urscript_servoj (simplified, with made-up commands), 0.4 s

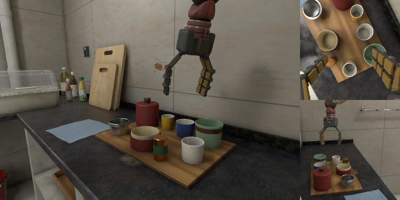R joints 27 31 41 47 16 65 85, 699 -263 200, 7 24 -97, 87 -48 -6, 113. Torso joints 258. Camera 222 -541 281, 73 65 -19, 66 -75 -1
servoj([0.4713, 0.5341, 0.7157, 0.8220, 0.2756, 1.1288, 1.4845])
rq_move(37)
set_torso([0.258])

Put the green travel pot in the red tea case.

servoj([0.5665, 0.6279, 0.7175, 0.7537, 0.5586, 1.0424, 1.4332])
